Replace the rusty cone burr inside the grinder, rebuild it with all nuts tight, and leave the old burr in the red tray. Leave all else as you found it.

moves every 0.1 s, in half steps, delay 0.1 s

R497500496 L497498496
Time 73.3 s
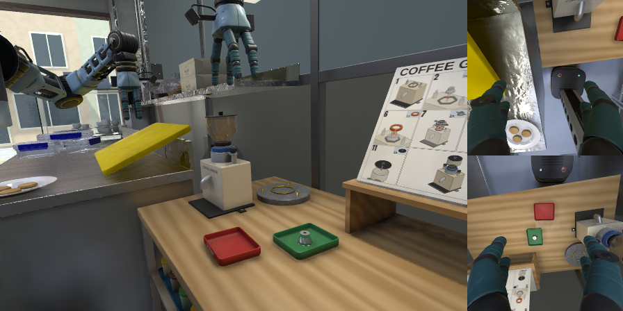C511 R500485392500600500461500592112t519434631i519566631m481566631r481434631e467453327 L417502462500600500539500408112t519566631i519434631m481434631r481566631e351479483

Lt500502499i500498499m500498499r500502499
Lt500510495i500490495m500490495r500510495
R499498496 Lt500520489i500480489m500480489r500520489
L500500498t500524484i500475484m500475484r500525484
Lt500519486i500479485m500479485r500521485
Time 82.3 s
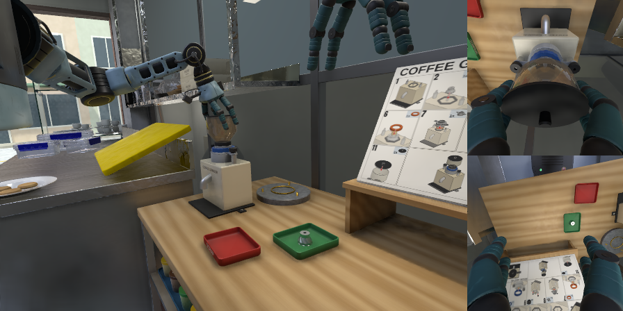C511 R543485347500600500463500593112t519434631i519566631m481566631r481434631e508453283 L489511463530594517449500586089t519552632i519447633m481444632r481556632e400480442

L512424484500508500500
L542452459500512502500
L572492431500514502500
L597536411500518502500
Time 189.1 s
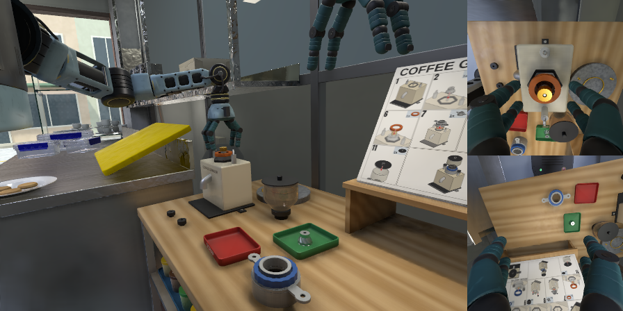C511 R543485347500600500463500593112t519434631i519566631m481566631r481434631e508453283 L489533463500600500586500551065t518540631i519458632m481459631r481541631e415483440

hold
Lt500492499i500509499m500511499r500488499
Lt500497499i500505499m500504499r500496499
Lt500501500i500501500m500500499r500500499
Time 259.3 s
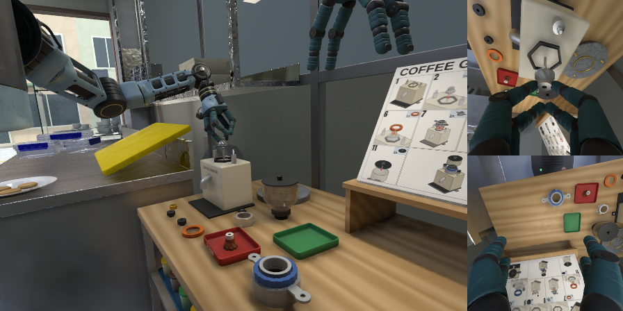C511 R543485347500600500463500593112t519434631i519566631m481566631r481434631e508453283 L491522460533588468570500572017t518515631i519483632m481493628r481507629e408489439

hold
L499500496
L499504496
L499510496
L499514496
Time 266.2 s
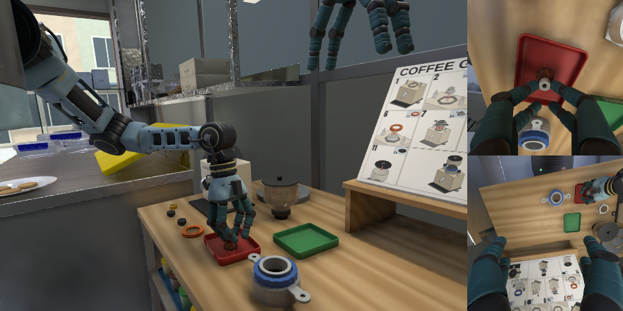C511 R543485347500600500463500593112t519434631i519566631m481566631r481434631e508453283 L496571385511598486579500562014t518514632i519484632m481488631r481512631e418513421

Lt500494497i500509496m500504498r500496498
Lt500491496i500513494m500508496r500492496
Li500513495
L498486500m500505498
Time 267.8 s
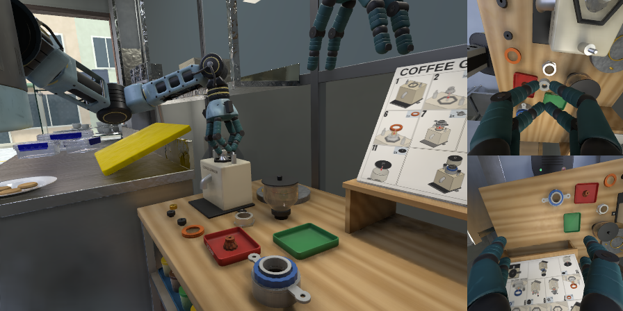C511 R543485347500600500463500593112t519434631i519566631m481566631r481434631e508453283 L493525436510598485581500558012t518513631i519485631m481493628r481506629e413491437

L489472656502502500500
L490498633
L493522590504502499500
L494530548504502499500
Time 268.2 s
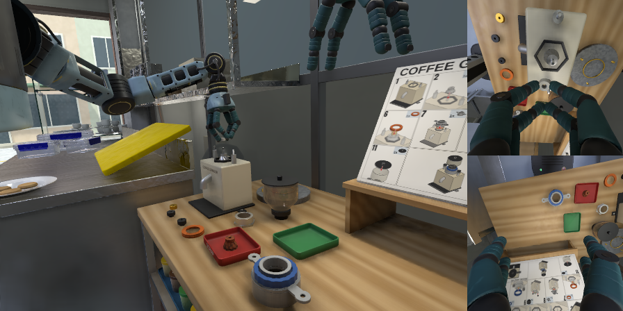C511 R543485347500600500463500593112t519434631i519566631m481566631r481434631e508453283 L491525458510598484582501557012t518513631i519485631m481493628r481506629e415486439

L497522519
hold
hold
hold
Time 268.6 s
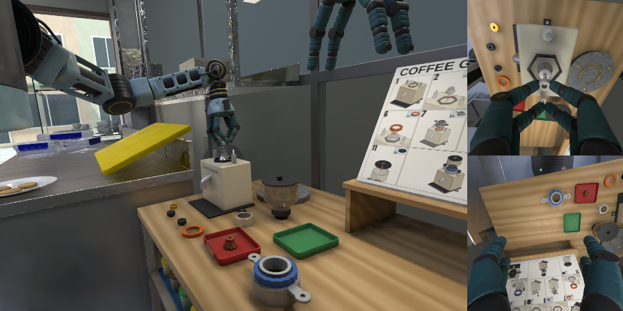C511 R543485347500600500463500593112t519434631i519566631m481566631r481434631e508453283 L491527459510598486582500557012t518513631i519485631m481493628r481506629e415487439

hold
L500500498
L500504498
L499506496
L499510496
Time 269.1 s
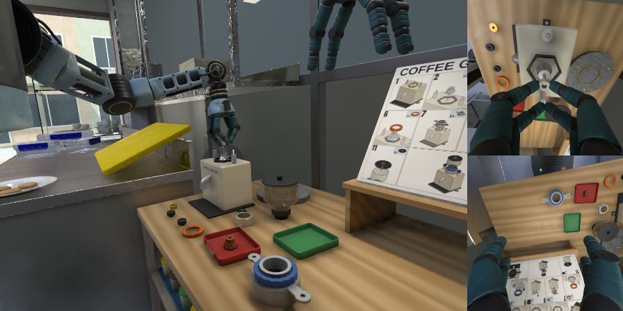C511 R543485347500600500463500593112t519434631i519566631m481566631r481434631e508453283 L491528460510598486582500557012t518513631i519485631m481493628r481506629e415487438

L499512496
L497512496
L497512496
L498512498
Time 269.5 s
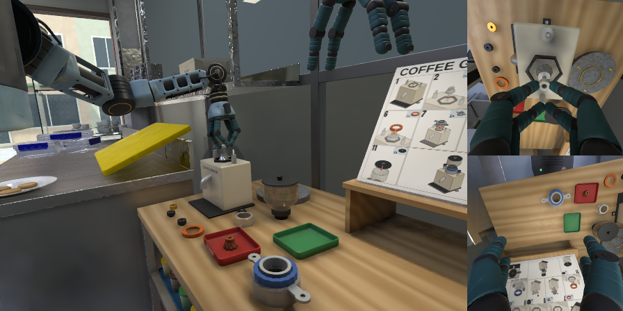C511 R543485347500600500463500593112t519434631i519566631m481566631r481434631e508453283 L491530459510598486582500557012t518513631i519485631m481493628r481506629e415488438

L498512498
L498512498
L499512496
L499512496
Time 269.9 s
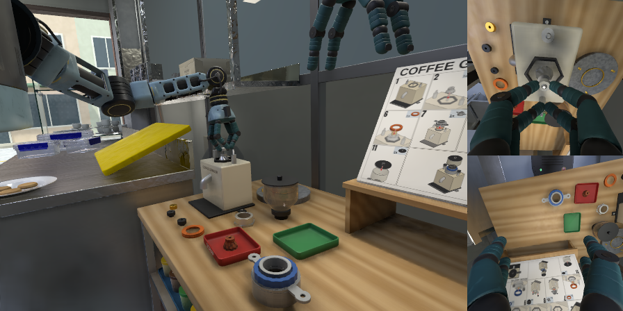C511 R543485347500600500463500593112t519434631i519566631m481566631r481434631e508453283 L491532460510598486582500557012t518513631i519485631m481493628r481506629e415488438

L497512496
hold
hold
hold
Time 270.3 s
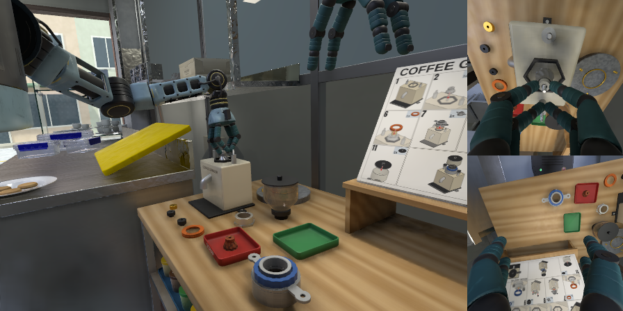C511 R543485347500600500463500593112t519434631i519566631m481566631r481434631e508453283 L491534459510598486582500557012t518513631i519485631m481493628r481506629e415489438

L500498498t500496499i500509497m500502499r500498499
Lt500499500i500502500m500501500r500499500
Lt500502500i500498500m500498500r500502500
Lt500503500i500496500m500496500r500504500
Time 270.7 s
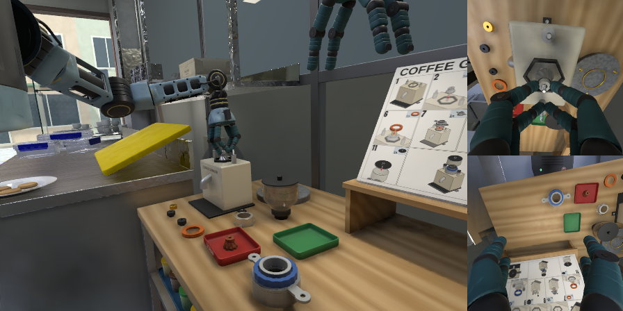C511 R543485347500600500463500593112t519434631i519566631m481566631r481434631e508453283 L491534460510598486582500557014t518514631i519483632m481492629r481507629e415489438

Lt500506499i500494499m500492500r500509500
Lt500511500i500489500m500486502r500514502
Lt500509500i500493500m500487502r500514502
Li500496500m500490502
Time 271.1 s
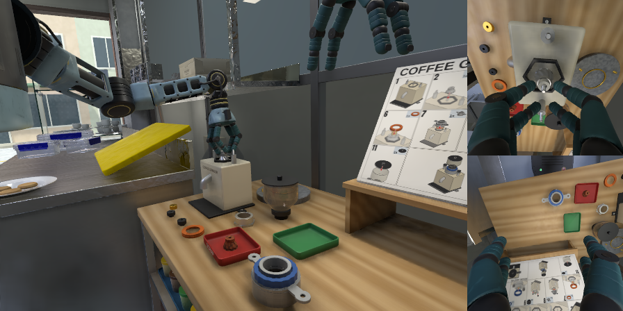C511 R543485347500600500463500593112t519434631i519566631m481566631r481434631e508453283 L491534460510598486582500557034t518524631i519475632m481480630r481520630e415489438

Lm500494501r500506501
hold
L497492496
L497472496
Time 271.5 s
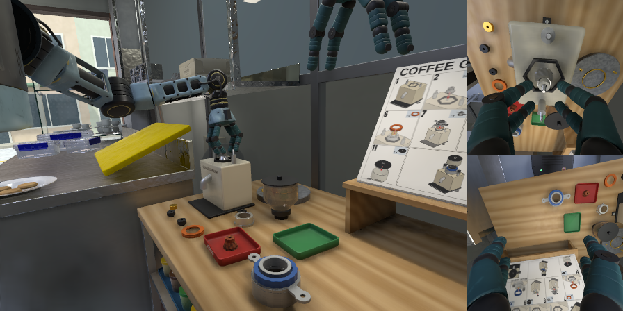C511 R543485347500600500463500593112t519434631i519566631m481566631r481434631e508453283 L491534460510598486582500557035t518525631i519474631m481476631r481524631e415489438

L497446496r500501500
L495420497500504502500
L481402495502508502500
L448388490502512502500
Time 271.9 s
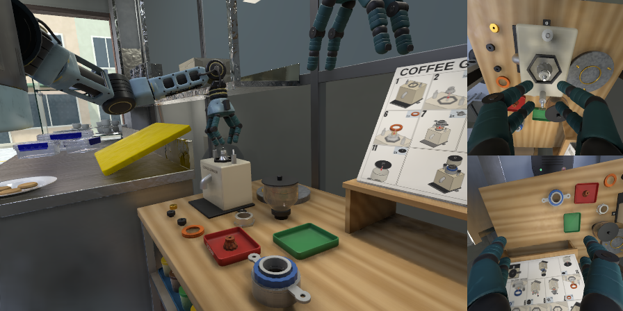C511 R543485347500600500463500593112t519434631i519566631m481566631r481434631e508453283 L490522459510599486583500555035t518525631i519474631m481476631r481525631e415485439

L411390486504516501500e423444527
L375408480502518502500e385430527
L352438478502520502500
L344482475501522504500
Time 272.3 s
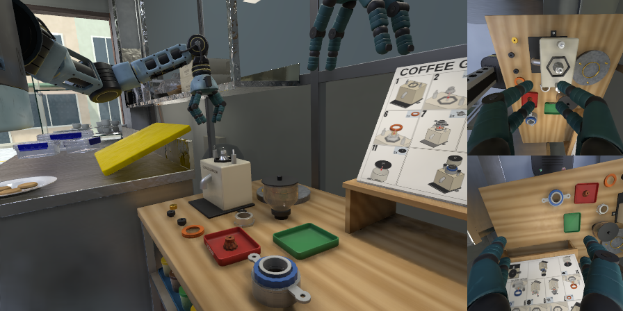C511 R543484347500600500463500593112t519434631i519566631m481566631r481434631e508453283 L469506456508599489589497545035t518526631i519474631m481476631r481525631e396474443

L352526476503524504500
L381580477503528506500
L412620482503528504500
L441648487501526504500i500501500
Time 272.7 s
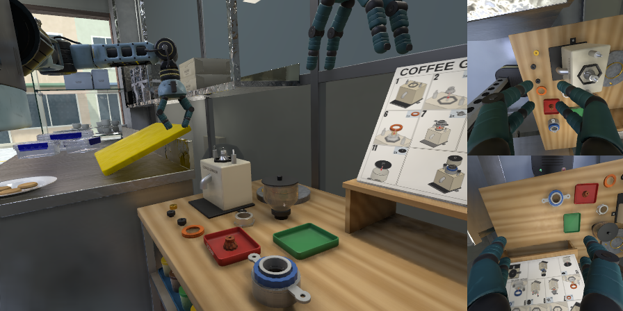C511 R543484347500600500463500593112t519434631i519566631m481566631r481434631e508453283 L450517453505599491595498532035t518526631i519474631m481476631r481525631e374456438

L461658494500522502500
L473662496502518502500
L481662495502516502500
L487660494504514501500
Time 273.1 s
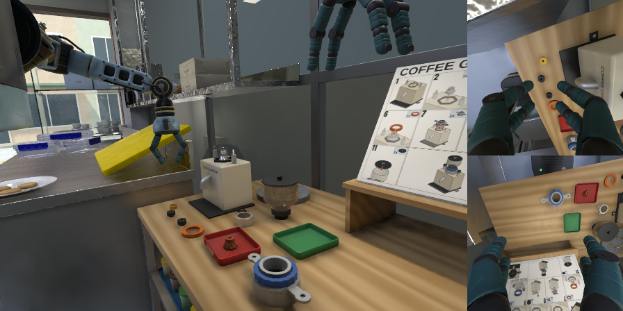C511 R543485347500600500463500593112t519434631i519566631m481566631r481434631e508453283 L445545453502599490598500520034t518525631i519475631m481476631r481525631e376460439

L491646493504512501500
L495616495504508499500
L497578496
L498542498
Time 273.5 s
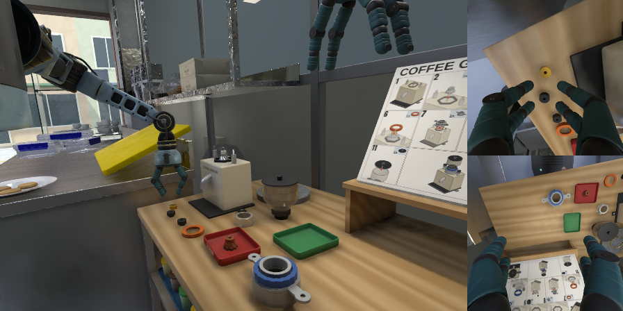C511 R544485347500600500463500593112t519434631i519566631m481566631r481434631e508453283 L444567452501600491599501514034t518525631i519475631m481476631r481525631e381471441

hold
L498502498502502500500
hold
hold
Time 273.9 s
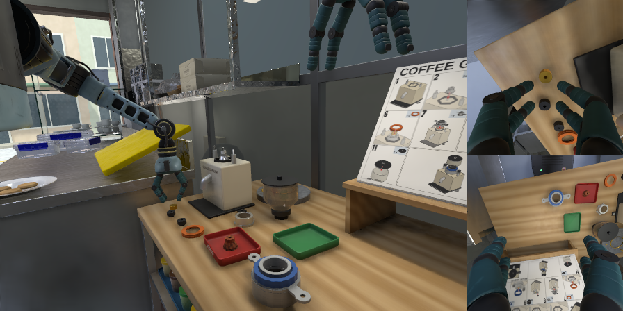C511 R543485347500600500463500593112t519434631i519566631m481566631r481434631e508453283 L444569452501600492599500514034t518525631i519475631m481476631r481525631e381472441

hold
L500514498
L500530498
L500542498
L500540498
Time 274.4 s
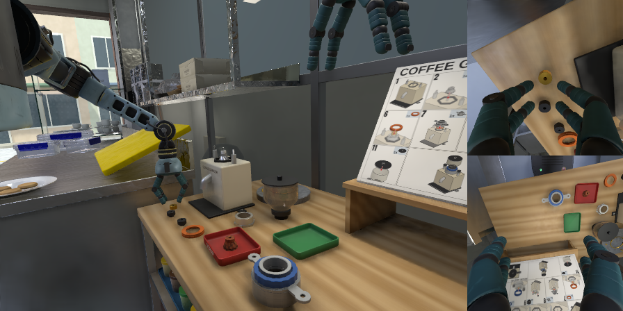C511 R543485347500600500463500593112t519434631i519566631m481566631r481434631e508453283 L444574452501600491599500514034t518525631i519475631m481476631r481525631e383475441

L500528498
hold
hold
hold
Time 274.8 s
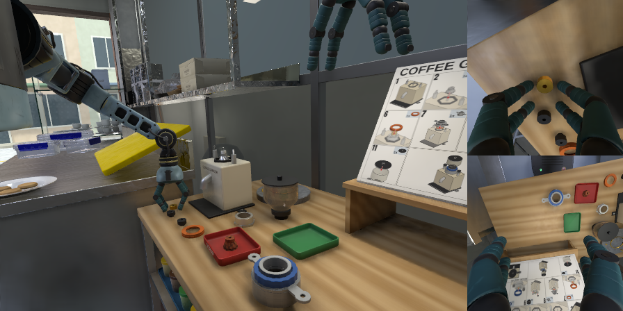C511 R543485347500600500463500593112t519434631i519566631m481566631r481434631e508453283 L444577453501600492599500514034t518525631i519475631m481476631r481525631e384477441

Lt500494500i500507500m500505500r500494500
Lt500488500i500512500m500511500r500488500
Lt500488500m500511500
Lt500497499i500506498m500505499r500495499
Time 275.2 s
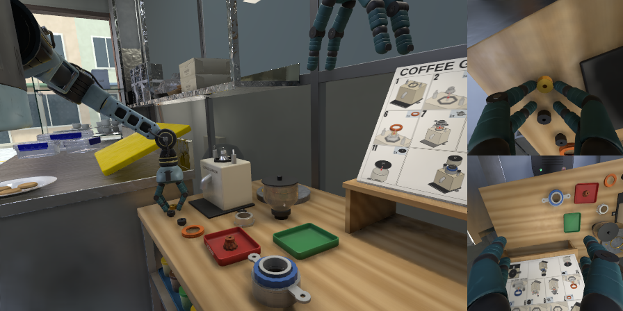C511 R543485347500600500463500593112t519434631i519566631m481566631r481434631e508453283 L444577453501600492599500514020t518518632i519481632m481483631r481516631e384477441

Lt500495497i500512495m500509496r500492496
Lt500490495i500519491m500514493r500486493
L500494498500498500500t500488495i500519492m500514494
L499474496500490500500t500487495i500520492m500511495r500489495
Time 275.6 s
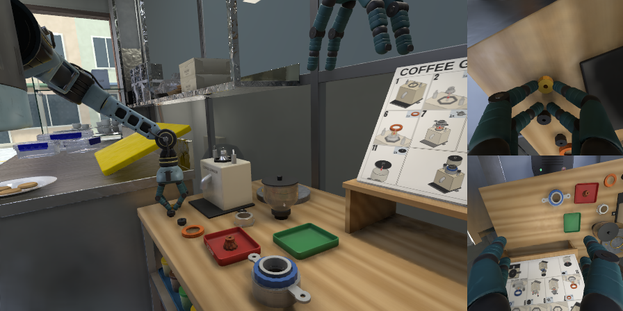C511 R543485347500600500463500593112t519434631i519566631m481566631r481434631e508453283 L444577453501600492599500514018t518517630i519483631m481494626r481506627e384477441

L500446498502476502500m500507497r500493497
L503406504503448504500
L508372509505420503500
L520348521505396503500
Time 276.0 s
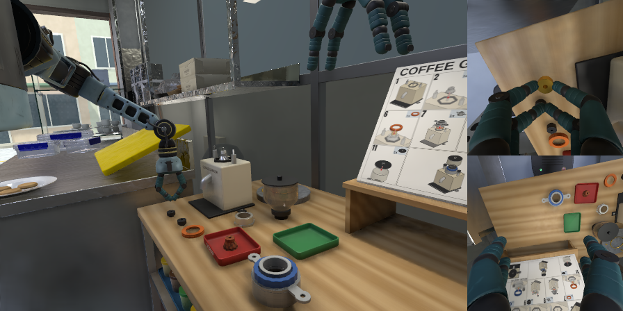C511 R543485347500600500463500593112t519434631i519566631m481566631r481434631e508453283 L445564453502600494592501539018t518517630i519483631m481494627r481506627e380469441

L532342533505382505500
L547350551503374504500
L563362565502370502500
L582376569502370500500
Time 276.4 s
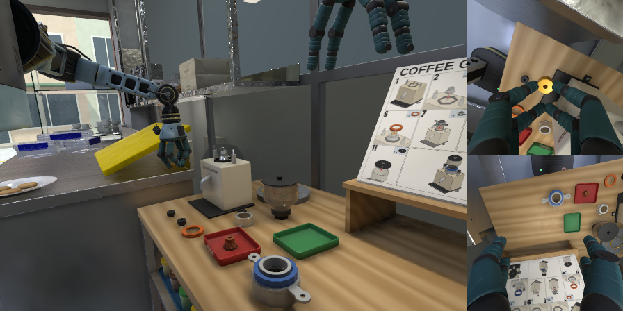C511 R543485347500600500463500593112t519434631i519566631m481566631r481434631e508453283 L452538462503600499542500591018t518517630i519483631m481494627r481506627e379464441

L602390562504372499500
L622412539504370497500e631584509
L637440510504368497500e652566497
L641474485505372495500
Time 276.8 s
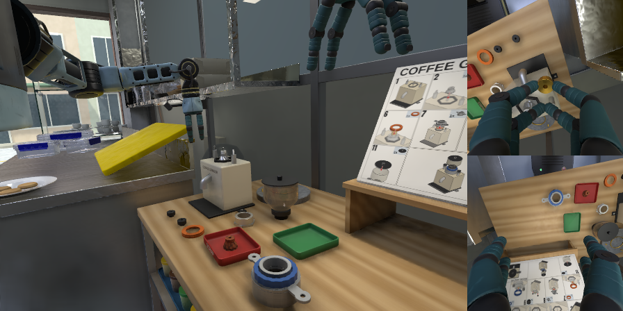C511 R543485347500600500463500593112t519434631i519566631m481566631r481434631e508453283 L472522471504600502465499594018t518517630i519483631m481494627r481506627e399478443

L631504470505382495500
L593528473505404493500
L550536482505430493500
L517528491503460495500
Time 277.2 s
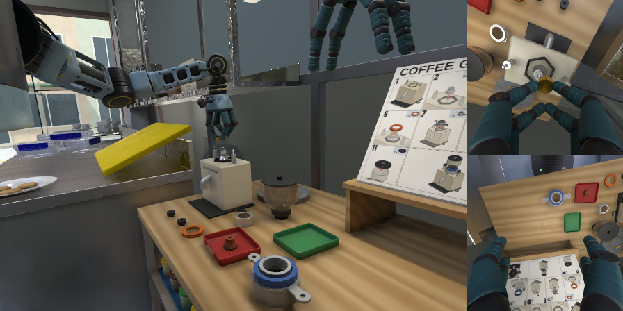C511 R544485347500600500463500593112t519434631i519566631m481566631r481434631e508453283 L490525467503600506417499556018t518517630i519483631m481494627r481506627e416483439

hold
L499502496502494498500
hold
hold
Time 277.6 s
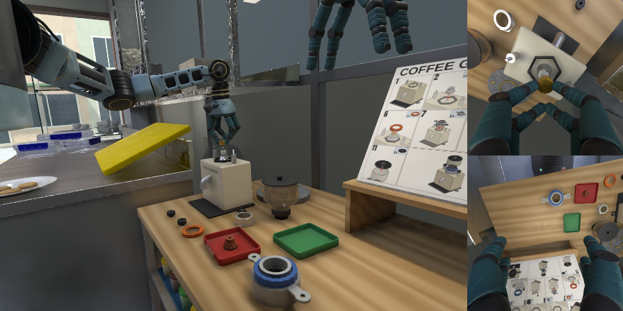C511 R543485347500600500463500593112t519434631i519566631m481566631r481434631e508453283 L491527467504600508413500549018t518517630i519483631m481494627r481506627e416484439

hold
L499500494
L497504494
L497508494
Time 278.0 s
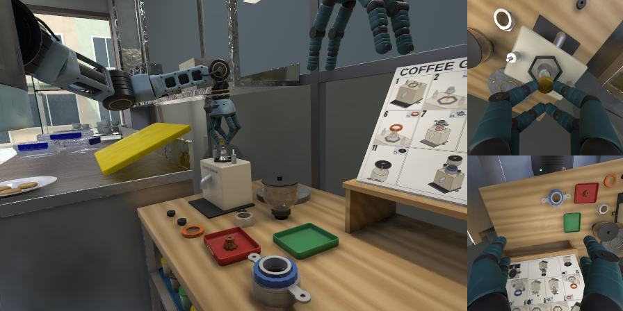C511 R543485347500600500463500593112t519434631i519566631m481566631r481434631e508453283 L491527467504600508413500549018t518517630i519483631m481494627r481506627e416484439

L497514494
L497516496
L497516496
hold
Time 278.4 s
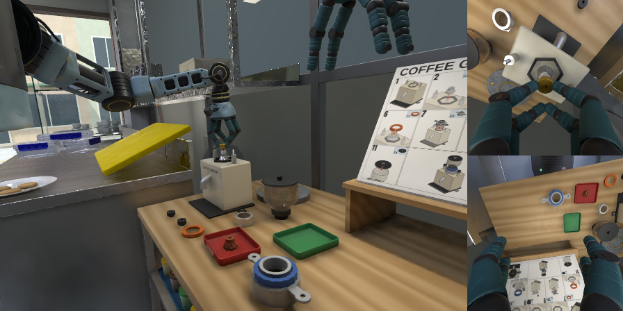C511 R543485347500600500463500593112t519434631i519566631m481566631r481434631e508453283 L491530467504600508413500549018t518517630i519483631m481494627r481506627e415485439

hold
hold
hold
L499498496498500500500
L499500496
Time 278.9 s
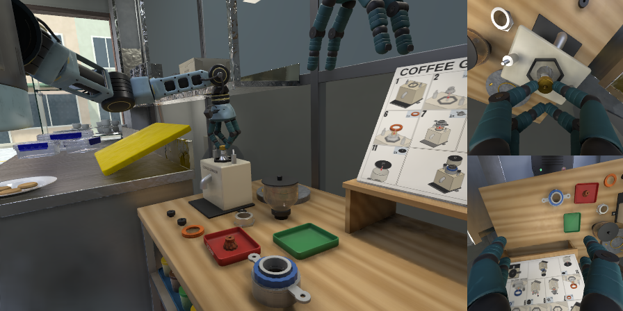C511 R543485347500600500463500593112t519434631i519566631m481566631r481434631e508453283 L491531467504600507413500549018t518517630i519483631m481494627r481506627e415485439

hold
hold
hold
L499498496502512500500
L499498494502528500500
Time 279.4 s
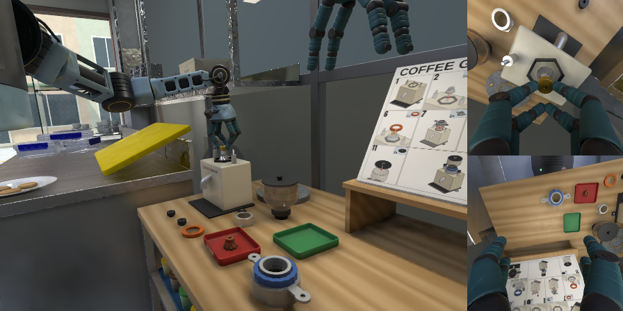C511 R543485347500600500463500593112t519434631i519566631m481566631r481434631e508453283 L491531467504600507413500550017t518517630i519483631m481494627r481506627e416485439

L503498491500558500500
L506498487500588502500
L505498483500616502500
L505498481500634500500
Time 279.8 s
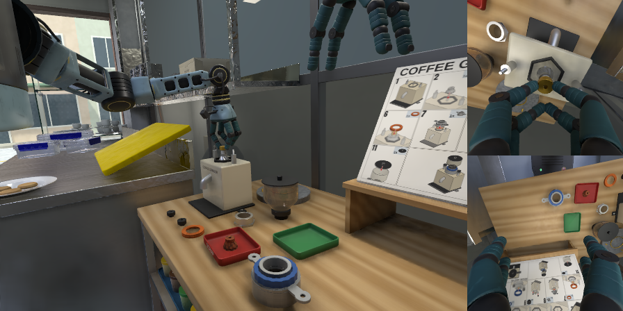C511 R544485347500600500463500593112t519434631i519566631m481566631r481434631e508453283 L492531465506600505438500578017t518517630i519483631m481494627r481506627e415485439

L500498478500642500500
L496498478500644500500
L492498479500646500500
L489498482500646500500
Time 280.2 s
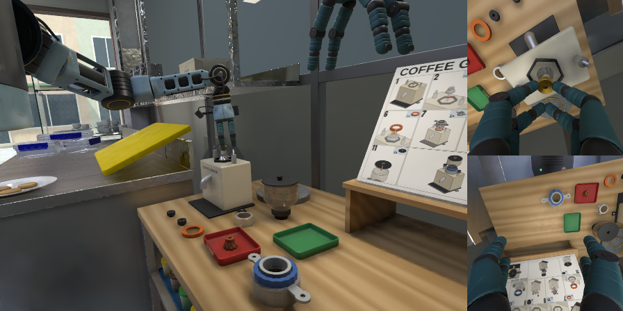C511 R544485347500600500463500593112t519434631i519566631m481566631r481434631e508453283 L493531462508600498518500598017t518517630i519483631m481494627r481506627e415483440

L485498484500646500500
L482498487500644500500
L480498491500644500500
L479498493500644500500
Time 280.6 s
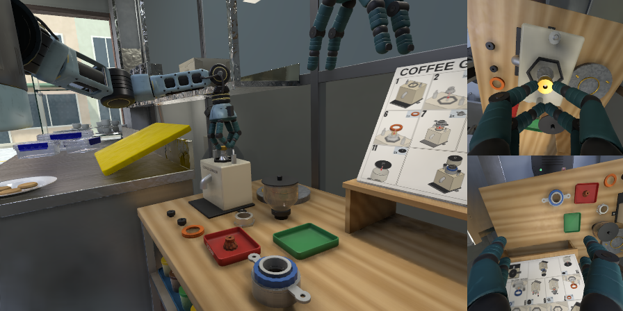C511 R543485347500600500463500593112t519434631i519566631m481566631r481434631e508453283 L491531459504600493588500548017t518517630i519483631m481494627r481506627e415482440

L480498499500644500500
L480498503500646500500
L481498507500646500500
L484498511500646500500
